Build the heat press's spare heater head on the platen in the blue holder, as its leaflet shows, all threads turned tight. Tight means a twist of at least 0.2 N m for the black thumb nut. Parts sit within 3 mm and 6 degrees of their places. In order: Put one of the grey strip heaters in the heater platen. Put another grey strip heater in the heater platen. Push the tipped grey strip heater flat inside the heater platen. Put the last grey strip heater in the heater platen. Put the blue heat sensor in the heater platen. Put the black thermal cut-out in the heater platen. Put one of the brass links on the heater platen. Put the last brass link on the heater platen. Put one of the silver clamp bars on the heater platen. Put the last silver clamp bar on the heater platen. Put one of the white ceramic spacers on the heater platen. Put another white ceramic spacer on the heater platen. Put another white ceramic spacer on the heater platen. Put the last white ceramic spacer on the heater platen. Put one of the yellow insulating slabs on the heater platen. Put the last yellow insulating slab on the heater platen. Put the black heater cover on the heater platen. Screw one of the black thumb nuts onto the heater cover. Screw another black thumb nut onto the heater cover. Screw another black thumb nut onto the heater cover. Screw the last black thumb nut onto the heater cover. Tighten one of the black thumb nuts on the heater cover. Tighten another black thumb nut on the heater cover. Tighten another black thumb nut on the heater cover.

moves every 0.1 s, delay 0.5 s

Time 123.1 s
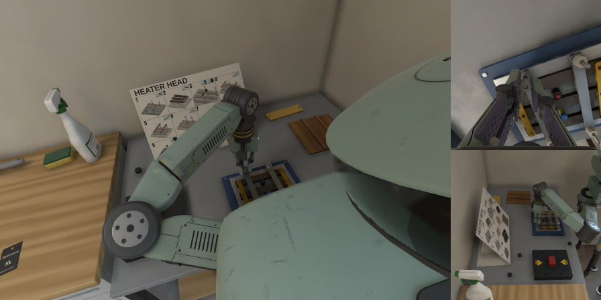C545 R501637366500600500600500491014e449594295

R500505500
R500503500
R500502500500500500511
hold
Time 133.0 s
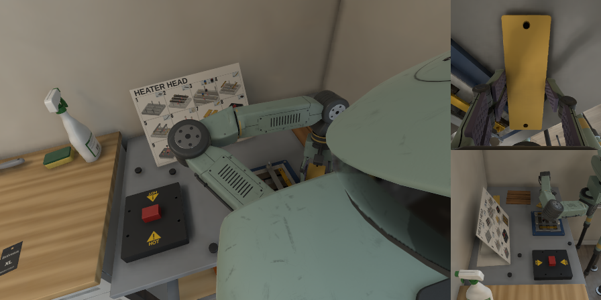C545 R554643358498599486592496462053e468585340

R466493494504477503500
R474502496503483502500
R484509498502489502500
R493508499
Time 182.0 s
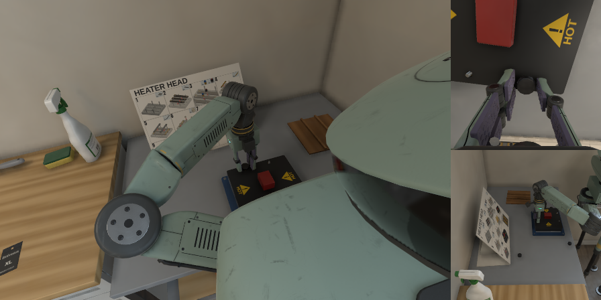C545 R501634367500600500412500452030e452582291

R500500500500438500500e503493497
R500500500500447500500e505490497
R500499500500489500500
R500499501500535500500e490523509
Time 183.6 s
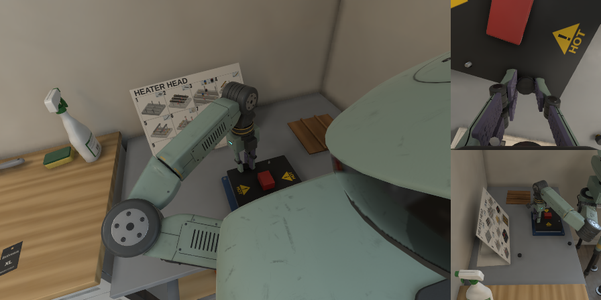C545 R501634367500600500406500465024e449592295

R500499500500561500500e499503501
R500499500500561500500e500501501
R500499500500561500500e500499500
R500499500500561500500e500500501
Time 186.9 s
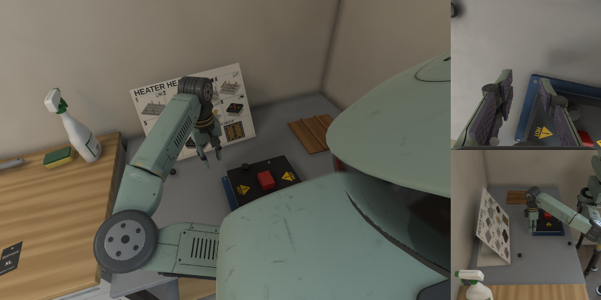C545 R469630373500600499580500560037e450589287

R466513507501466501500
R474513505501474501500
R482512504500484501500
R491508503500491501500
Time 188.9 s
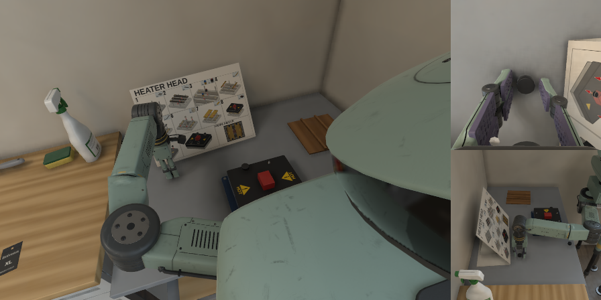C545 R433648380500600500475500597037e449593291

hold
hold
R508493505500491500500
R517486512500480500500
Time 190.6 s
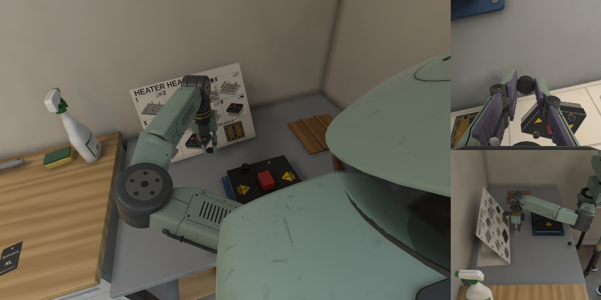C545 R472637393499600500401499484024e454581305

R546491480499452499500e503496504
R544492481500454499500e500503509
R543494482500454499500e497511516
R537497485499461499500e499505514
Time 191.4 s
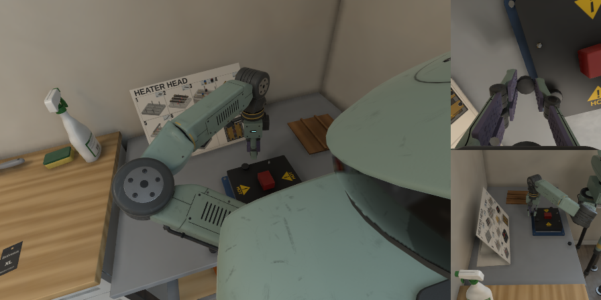C545 R513630376499600501509501400024e457577306

R500500500499500500500
hold
hold
R499501500
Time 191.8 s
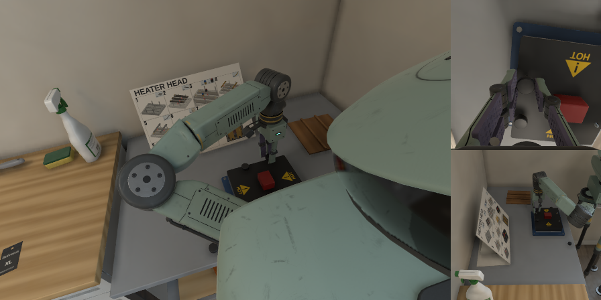C545 R522630372500600500538500408024e457579309

R499503500
R500504500
R500504500
R500504500501500500500
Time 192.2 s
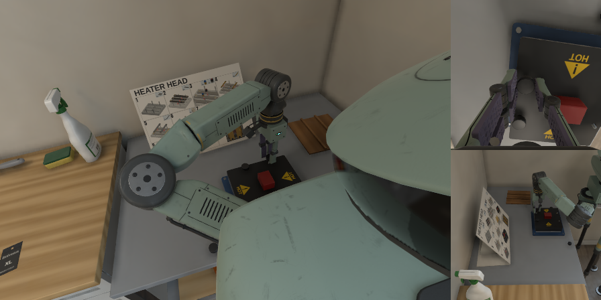C545 R522630372500600500538499408024e457579310

R500504500
hold
R500501500
hold
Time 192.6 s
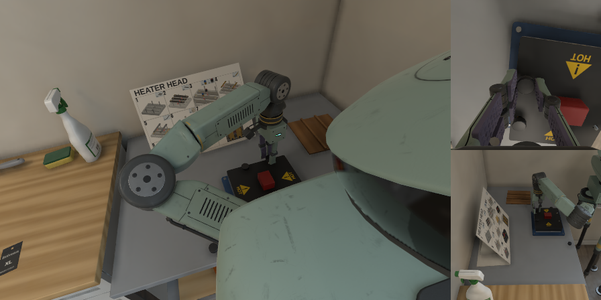C545 R521632372500600500538500408024e456579310

hold
R500501500500524500500
R500501500500549500500e492528514
R500501500500560500500
R500501500500562500500e495524513
R500501500500561500500e498512507
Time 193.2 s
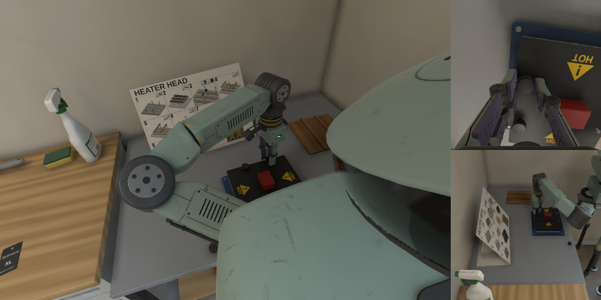C545 R521633372500600500538500408024e456580310

R500501500500561500500e500503502
R500501500500561500500e501498499
R500501500500561500500e500499499
R500501500500560500500e500501501
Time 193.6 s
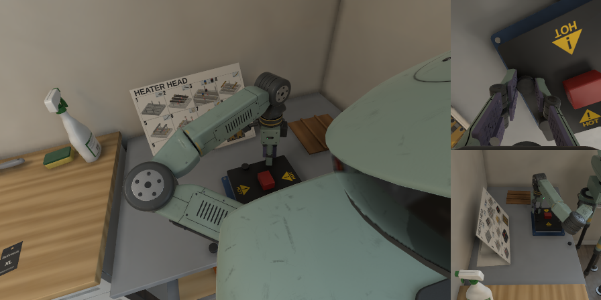C545 R521633372500600500462500407024e453590315

R500501500500561500500e500498499
R500501500500559500500e500503502
R500501500500560500500e500504502
R500501500500560500500e500499499
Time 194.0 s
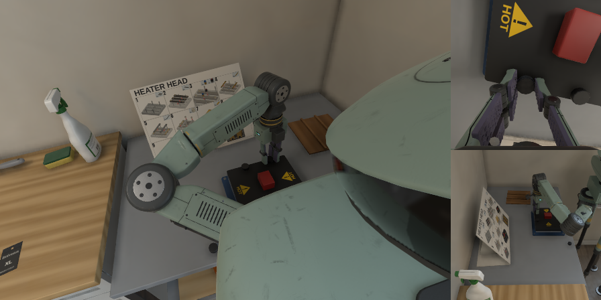C545 R521633372500600500404500471024e453591315

R500501500500561500500e500499499
R500501500500560500500e500501501
R500501500500561500500e500498499
R500501500500559500500e500497498
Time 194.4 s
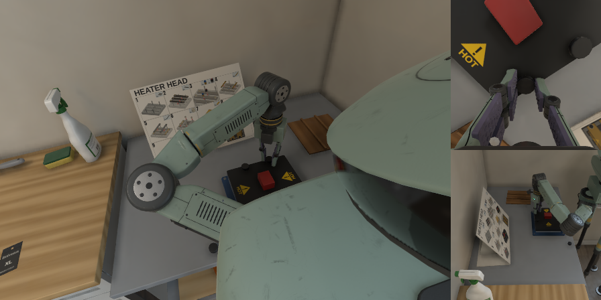C545 R521633372500600500417500556024e453592316

R500501500500559500500e499502500
R500501500500561500500e500499499
R500501500500561500500e499503501
R500501500500561500500e498505501
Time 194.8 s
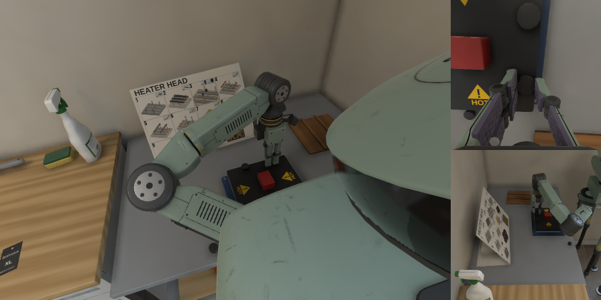C545 R522633372500600500482500598024e453591316

R500501500500559500500e500499499
R500501500500559500500e500498498
R500501501500560500500e499503501
R500501501500561500500
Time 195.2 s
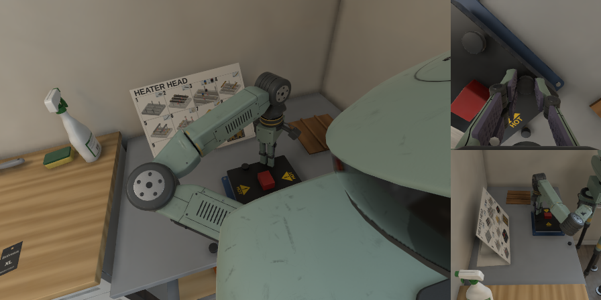C545 R522633372500600500564500576024e454591316

R500501501500553500510e497522511
R500501501500511500506
R500501501500465500500
R500500500500443500500e504471485
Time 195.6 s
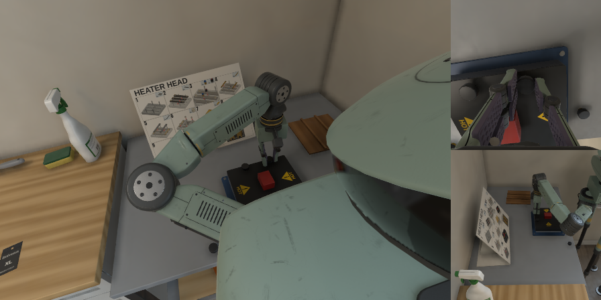C545 R522633372500600500600500499024e454591316

R500499500501439500500
R500500500501439500500
R500500500500440499500e504484490
R500500499500440499500e501497497
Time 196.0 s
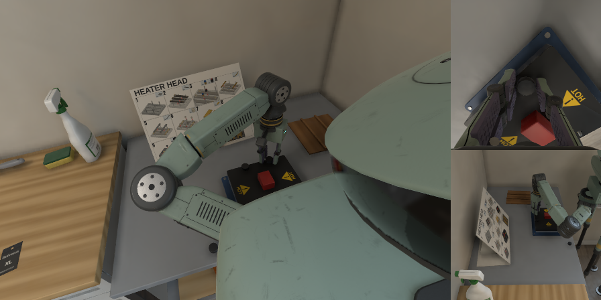C545 R522633372500600500595500469030e453593317

R500500500500440500500e500500500
R500500500500440500500e500500500
R500499500500439500500e499502501
R500500500500438500500e498504501
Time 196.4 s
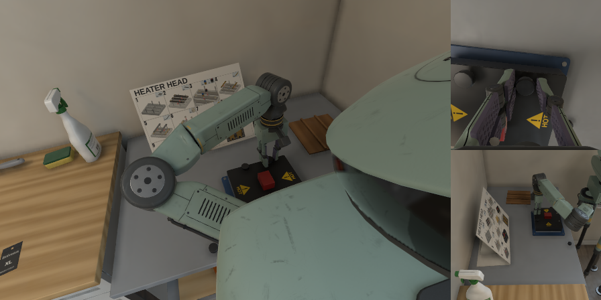C545 R522633372500600500583500555030e456582311

R500500500500440500500e500500500
R500500500500440500500e501497498
R500500500500440500500e500500499
R500500500500440500500e500501500
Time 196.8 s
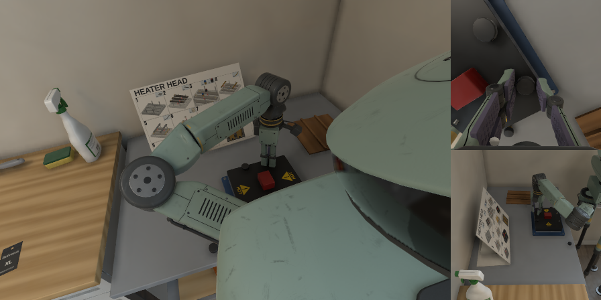C545 R522633372500600500508500600030e455582311

R500500500500439500500e501497499
R500500500500440500500e500499499
R500500500500439500500e499504502
R500500500500439500500e499504502
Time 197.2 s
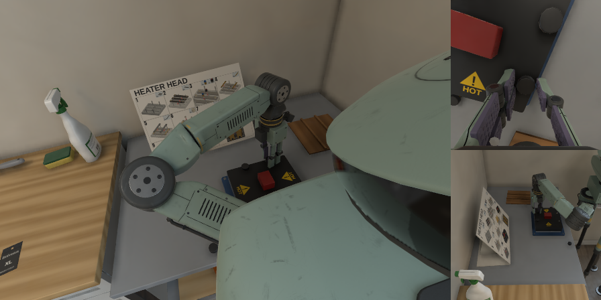C545 R522633372500600500436500577030e456582311

R500500500500440500500e501498499
R500500500500440500500e501498500
R500500500500440500500e500500500
R500500500500438500500e501498500
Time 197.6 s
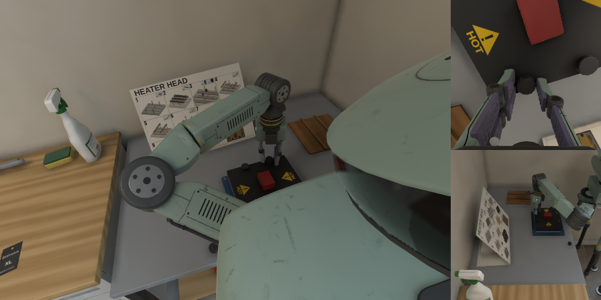C545 R522633372500600500401500487030e455582311

R500500500499439500489e501497499
R500500500500440500500e505487494
R500500500500447500500
R500499501500488500500
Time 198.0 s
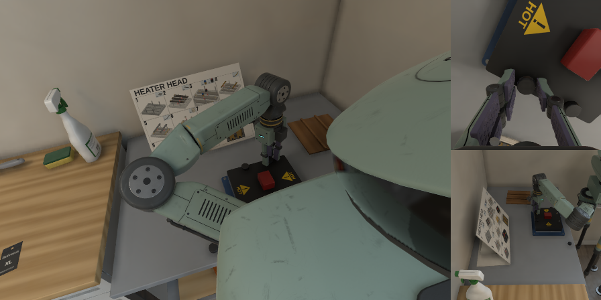C545 R522633372500600500448500415030e455582311

R500500501500533500500e493520510
R500500500500556500500
R500500501500562500500
R500500501500561500500
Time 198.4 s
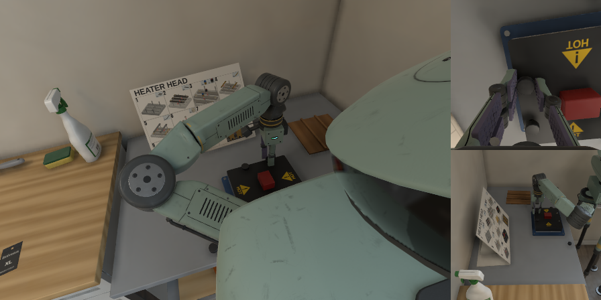C545 R521633372500600500530500405025e457577308

R500500501500561499500e496518509
R500500501500561499500e499503501
R500500501500560500500e500499500
R500500501501561500500e500502501
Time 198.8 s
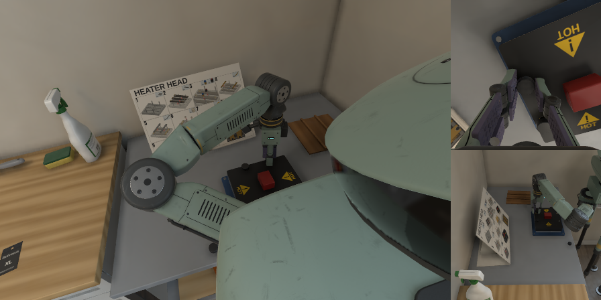C545 R521633372500600500466500406024e454587314

R500500501501562500500e500499499
R500500501500560500500e500498499
R500500501500561500500e500501500
R500500500500560499500e500500499
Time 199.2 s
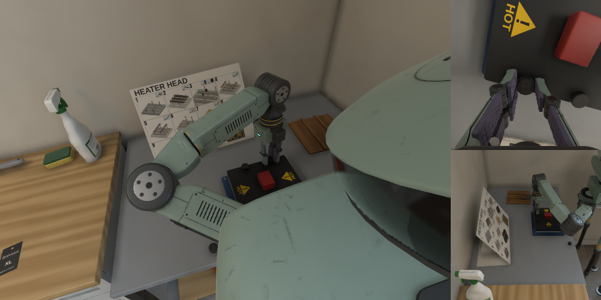C545 R521633372500600499406500467024e454591316

R500500500500562499500e500498498
R500500500500561500500e499503501
R500500500500561500500e500503502
R500499500500561500500e500500500
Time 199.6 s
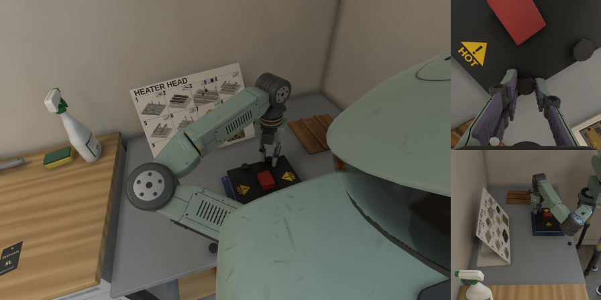C545 R521633372500600500415500553024e454591316

R500499500500560500500e500501501
R500499500500561500500e500499500
R500499500500561500500e500497498
R500499500500562500500e500500500
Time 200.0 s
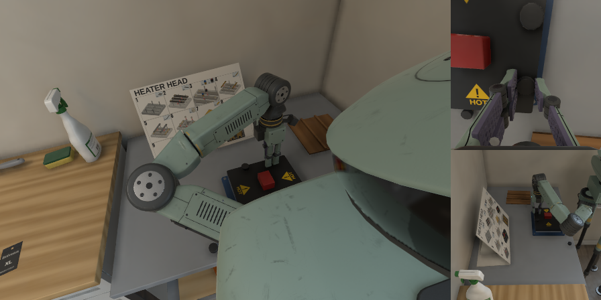C545 R521633372500600500491500600024e453592316

R500499500500561500500e500500500
R500500500500561500500e500497498
R500500500500562500500e499504502
R500499500500561500500e498515508
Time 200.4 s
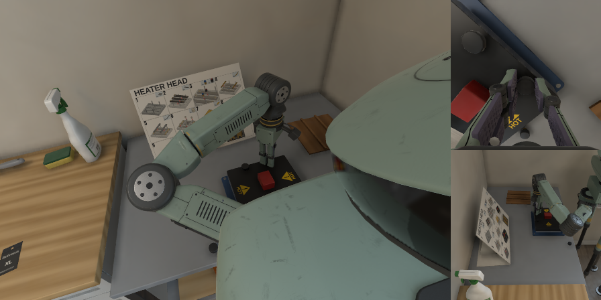C545 R521633372500600500562500578024e453592316

R500499500500557500500e499508504
R500499500500536500500
hold
hold
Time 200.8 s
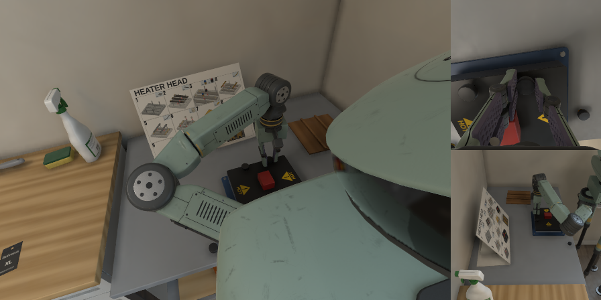C545 R522633372500600500599500488024e453592316

R500499500500500500500
R500499500500496500510
R500499500500475500506e502485492
R500500500500453500500
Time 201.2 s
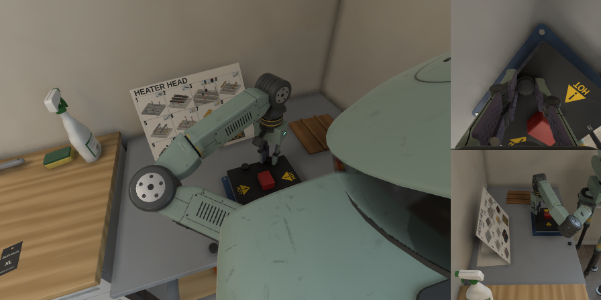C545 R522633372500600500579500438024e453595318

R500500500500441500500e507468484
R500500500500440500500
R500500500500439500500e503486492
R500500500501440499500e499502499
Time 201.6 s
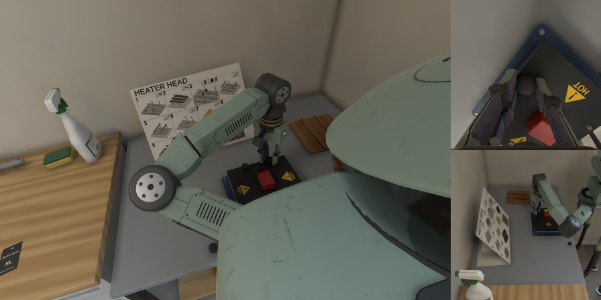C545 R522633372500600500587500450030e453592316

R500500501501439499500e498506501
R500500500500438500500e500500500
R500500500499439500500e501498500
R500500500500440500500e500500500
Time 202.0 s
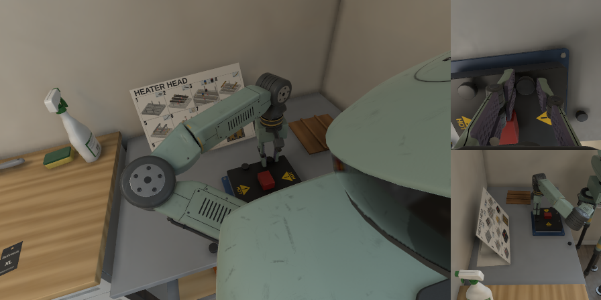C545 R522633372499600500594501535030e456581311

R500500500500440500500e500501500
R500500500500440500500e501497498
R500500500500440500500e500499499
R500500500500439500500e498505502
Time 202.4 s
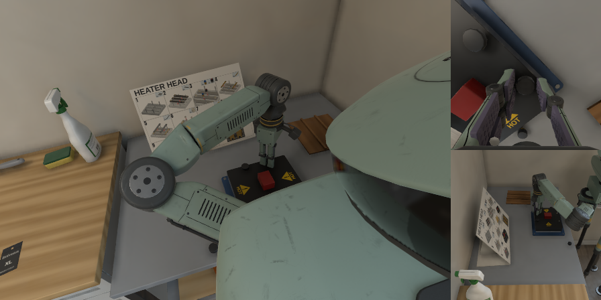C545 R522633372500600500530500595030e456582311

R500500500500439500500e498504502
R500500500500440500500e501498499
R500500500500439500500e501498499
R500500500500439500500e500501500
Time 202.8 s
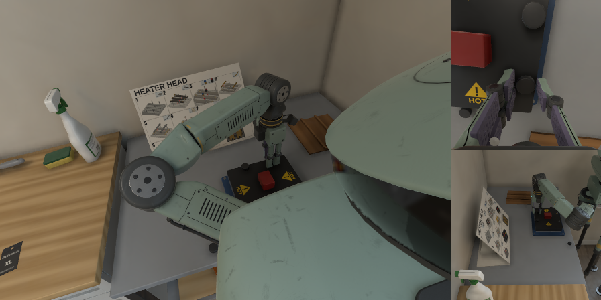C545 R522633372500600500446500584030e456581311

R500499500500439500500e501497499
R500500500500440500500e500499500
R500500500500439500500e499504502
R500500500500439500500e499505503
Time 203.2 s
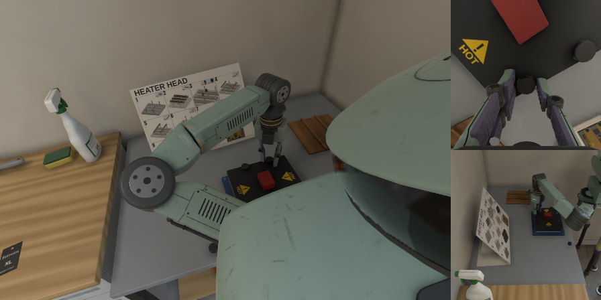C545 R522633372500600500400500510030e456582311

R500500500500439500500e501498499
R500500500500439500489e501497499
R500500499500438500500e504488494
R500500500500448500500
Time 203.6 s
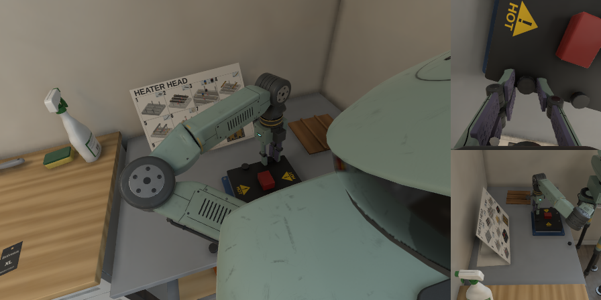C545 R522633372500600500430500428030e455582311

R500500501500488500500
R500500501500533500500
R500500501500556500500e489532515
R500500501500561500500
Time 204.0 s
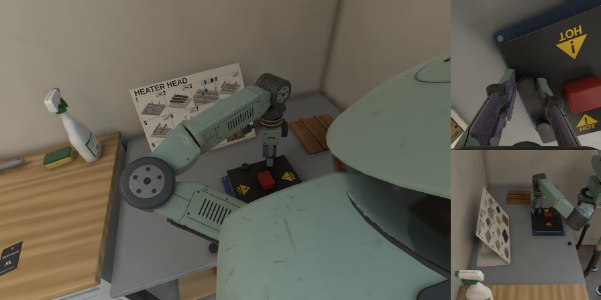C545 R522633372500600500512500401025e456580310

R500500501500563500500e493527513
R500500501500563500500e497516508
R500500501500562500500e499503501
R500500501500561500500e500497498
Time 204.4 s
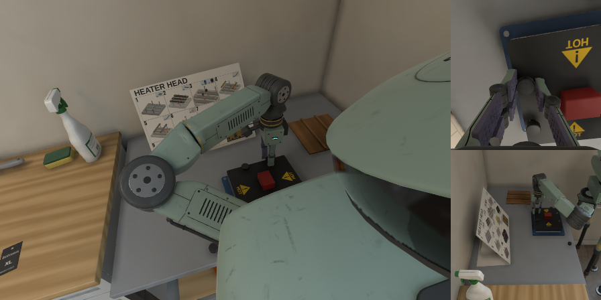C545 R522633372500600500489500401024e455584312

R500500501500561500500e499504502
R500500501500562500500e500503502
R500500501500562500500e500500500
R500500501500562500500e500501501
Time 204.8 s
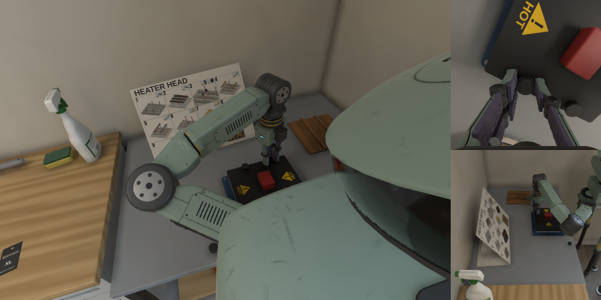C545 R521633372500600500415500447024e453591315

R501500501500562500500e500499500
R501500501500562500500e501497500
R501500500500561500500e500500500
R500500500500562500500e500500500
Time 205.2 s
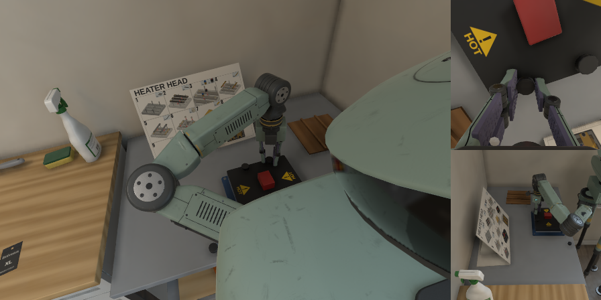C545 R521633372500600500406500533024e453591316

R500500500500561500500e501497499
R501500500500561500500e500499500
R501500500500562500500e500501501
R500500500500561500500e500502501
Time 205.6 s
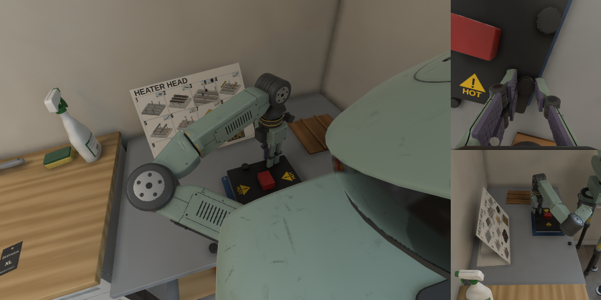C545 R521633372500600500467500595024e453591316

R500500500500560500500e500504502
R500500500500560500500e500502501
R500500500500561500500e501497499
R500500500500561500500e500503502
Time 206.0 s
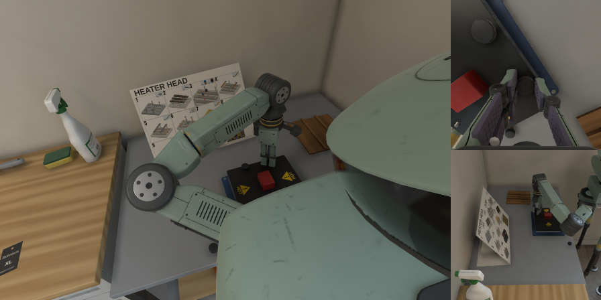C545 R521634372500600500555500584024e453591316

R500500500500562500500e500504503
R500500500500557500500e500507505
R500500500500535500500
R500500500500513500500
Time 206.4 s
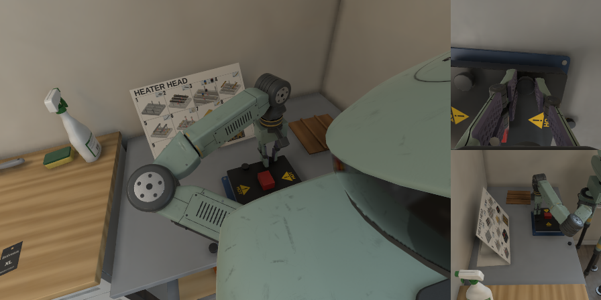C545 R522634372500600500599500511024e453592316

hold
hold
R500500500500475500510
R500500500500450500506e505472486
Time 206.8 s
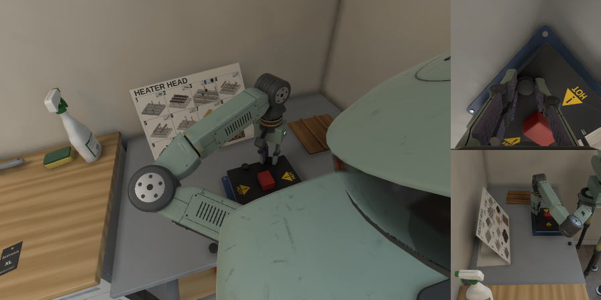C545 R522634372500600500580500440024e453595317

R500500500500440500500
R499500500500438500500
R500500500500438500500e505484492
R500500500500439500500e501498500
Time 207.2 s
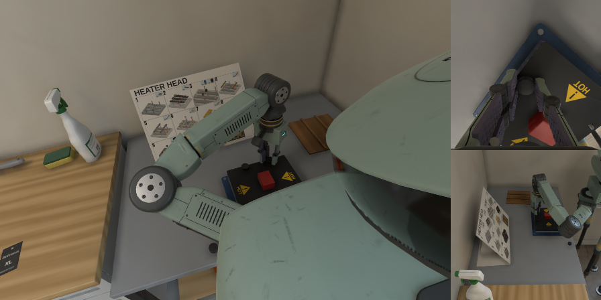C545 R522634372500600500581500441024e453595318

R500499501500440500500e499502501
R500499500500439500500e499502501
R500500500500439500500e499501500
R500500500500439500500e499503501
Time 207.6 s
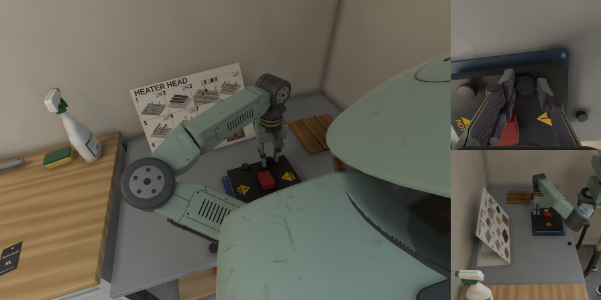C545 R521634372500600500593500536030e456582311

R500500500500439500500e499501500
R500500500500439500500e500498498
R500500500500439500500e500499499
R500500500500438500500e500501500
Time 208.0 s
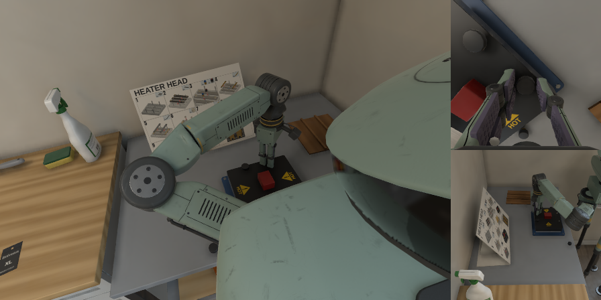C545 R522633372500600500531500595030e455582311

R500500500500439500500e501498499
R500500500500439500500e501498499
R500500500500438500500e500501500
R500500500500439500500e498505502
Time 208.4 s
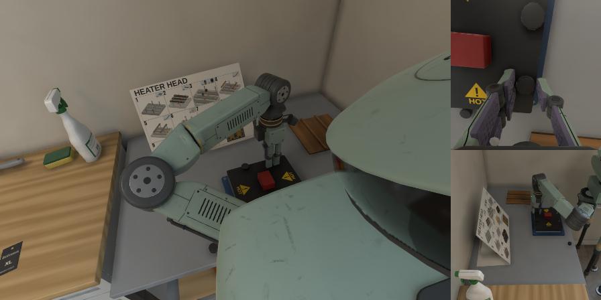C545 R521634372500600500445500584030e455582311

R500500500500439500500e500501501
R500500500500440500500e501499500
R500500500500439500500e501500501
R500500500500439500500e501499500
